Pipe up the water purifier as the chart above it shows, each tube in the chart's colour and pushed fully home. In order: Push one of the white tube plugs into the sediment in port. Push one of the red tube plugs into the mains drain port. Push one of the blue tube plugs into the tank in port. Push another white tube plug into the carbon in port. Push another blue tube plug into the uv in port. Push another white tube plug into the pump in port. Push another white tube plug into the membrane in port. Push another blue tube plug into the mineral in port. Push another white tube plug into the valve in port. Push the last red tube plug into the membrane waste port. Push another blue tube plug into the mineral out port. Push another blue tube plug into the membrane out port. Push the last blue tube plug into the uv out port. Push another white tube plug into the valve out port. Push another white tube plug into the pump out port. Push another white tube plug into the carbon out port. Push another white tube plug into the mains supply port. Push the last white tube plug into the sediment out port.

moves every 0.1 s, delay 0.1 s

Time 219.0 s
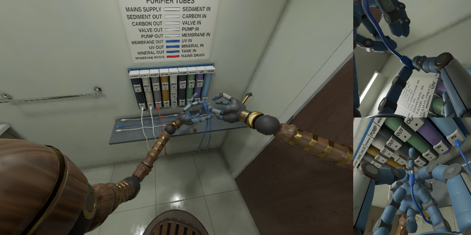C544 R555609387451526583505596473040t500471679i530500679m500530678r470500679e664591256 L541619399575436518562577514007t500514678i616500677m500487678r384500677e437676296 E515544

hold
hold
hold
hold
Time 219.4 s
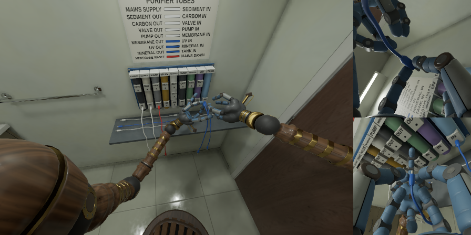C544 R555609387451526583505596473040t500471679i530500679m500530678r470500679e664591256 L541619399575436518562577515007t500514678i616500677m500487678r384500677e437676296 E515544

hold
hold
hold
Lt501481487m498524484
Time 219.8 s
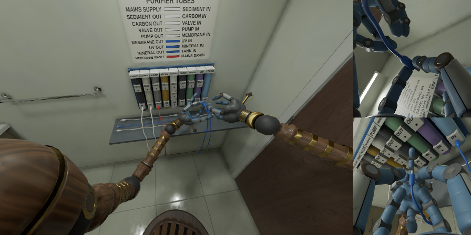C544 R555609387451526583505596473040t500471679i530500679m500530678r470500679e664591256 L541619399575436518562577515007t500514678i616500677m500487678r384500677e437676296 E515544

hold
hold
hold
hold
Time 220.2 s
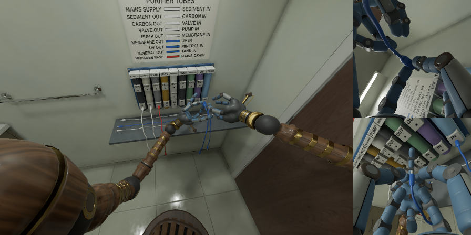C544 R555609387451526583505596473040t500471679i530500679m500530678r470500679e664591256 L541619399575436518562577515007t500514677i616500677m500487678r384500677e437676296 E515544

hold
hold
hold
hold
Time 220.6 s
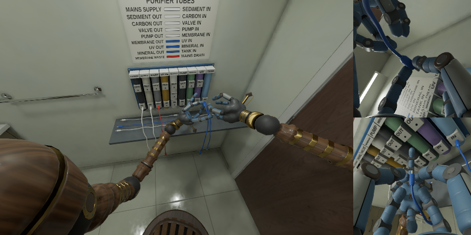C544 R555609387451526583505596473040t500471679i530500679m500530678r470500679e664591256 L541619399575436518562577515007t500514677i616500677m500487678r384500677e437676296 E515544

hold
hold
hold
hold
